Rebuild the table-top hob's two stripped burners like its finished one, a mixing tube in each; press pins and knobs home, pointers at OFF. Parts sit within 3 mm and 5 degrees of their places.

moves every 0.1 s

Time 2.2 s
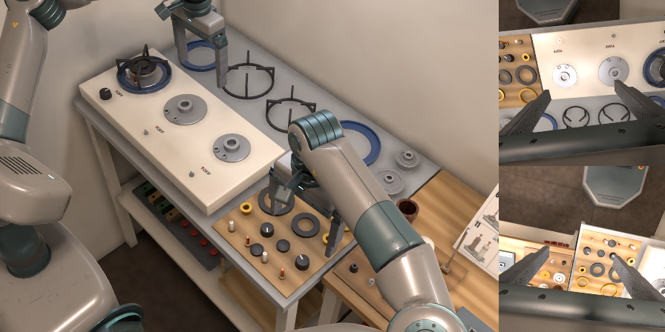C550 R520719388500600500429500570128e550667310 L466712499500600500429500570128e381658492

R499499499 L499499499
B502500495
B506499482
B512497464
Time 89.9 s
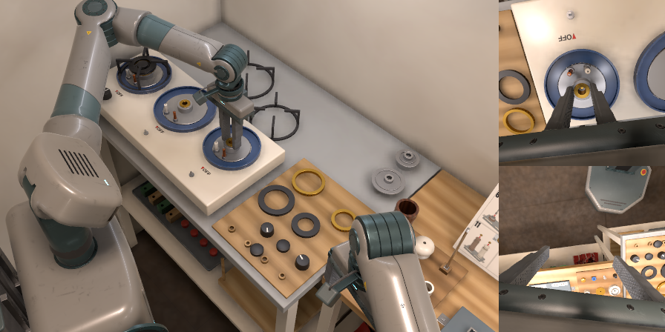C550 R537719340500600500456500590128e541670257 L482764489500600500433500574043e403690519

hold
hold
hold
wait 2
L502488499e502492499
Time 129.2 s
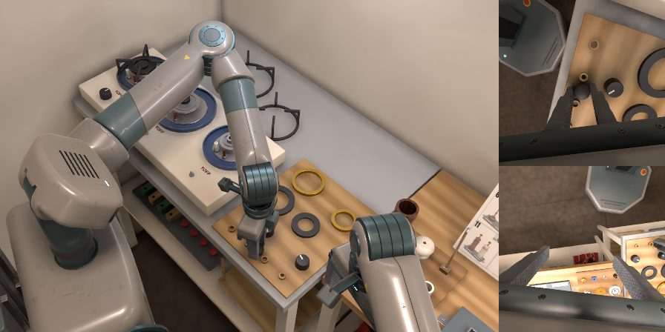C550 R537719340500600500456500590128e541670257 L499780415500600500539500592033e472688491

L495461516500493500500
L491457533500486500500
L487462552500477500500e442481537
L484471565500472500500e432488540
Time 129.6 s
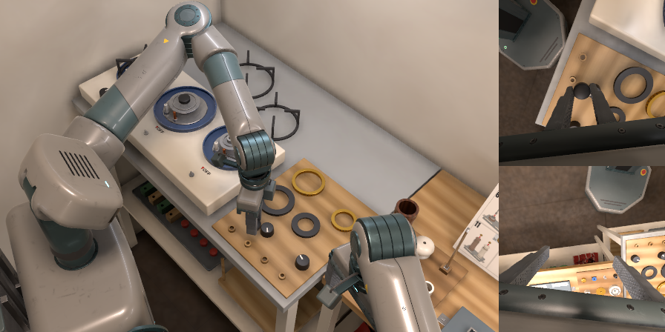C550 R537719340500600500456500590128e541670257 L496767427500600500522500598033e460680498

L482478572500468500500e427494538
L482481574500467500500e425501535
L482481574500467500500e426503529
L482481574501467500500
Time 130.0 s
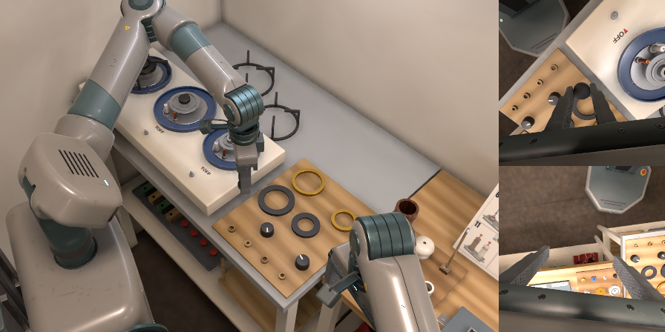C550 R537719340500600500456500590128e541670257 L490760453500600499483501598033e434679511

L482481575501467501500
L483481574501467501500
L483482573501468501500e446510510
L484486568501469500500e454509506
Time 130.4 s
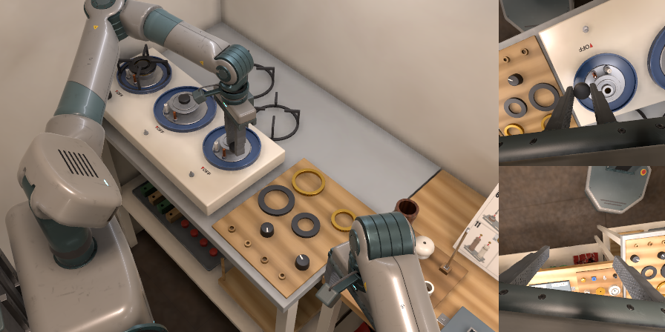C550 R537719340500600500456500590128e541670257 L485754478500600499447501585033e411683517

L488499551501477500500
L492511532501486500500
L496513515
L499508506
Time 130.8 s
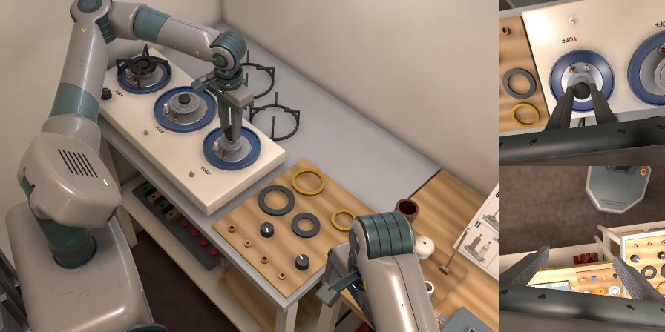C550 R537719340500600500456500590128e541670257 L482757489500600499433501574033e402687518

hold
L500500499501500500500
L499499499
hold
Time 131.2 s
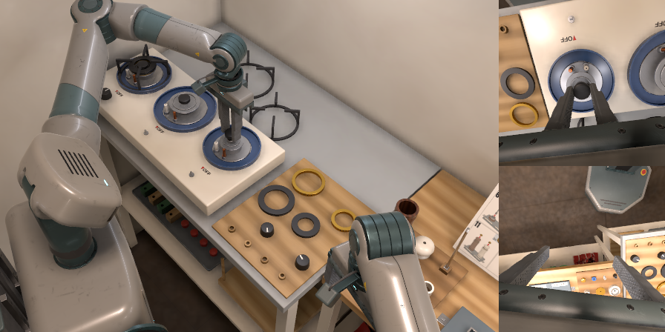C550 R537719340500600500456500590128e541670257 L482757489500600500433500574033e402687518

hold
hold
hold
L500498498
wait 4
L499502499
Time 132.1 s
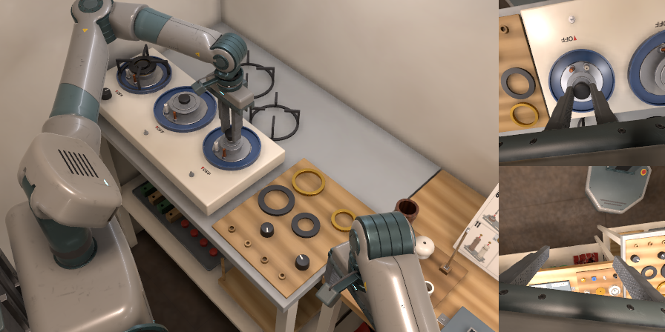C550 R537719340500600500456500590128e541670257 L482757489500600500433500574033e402687518

L499506499
L499508499
L500507499
L499506499
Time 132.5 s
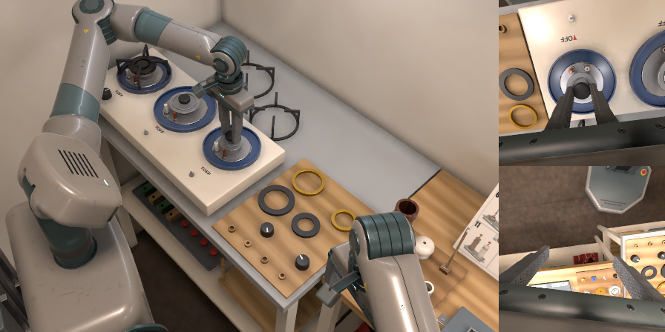C550 R537719340500600500456500590128e541670257 L482759489500600500433500574033e403688519

L499505499
hold
L499501500
hold
hold
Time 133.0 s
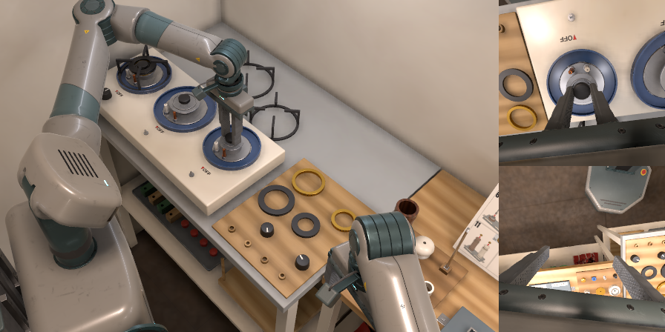C550 R537719340500600500456500590128e541670257 L482761489500600500433500574033e403688519

L499500499500500500512
hold
hold
hold
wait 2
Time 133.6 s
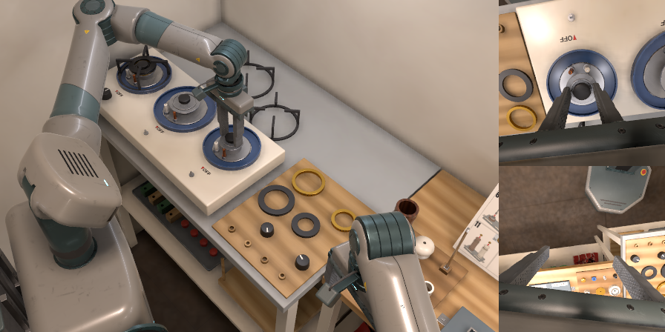C550 R537719340500600500456500590128e541670257 L482761489500600500433500574045e403689519

L500488500
L502477499
L511468495e513482496
L523468489
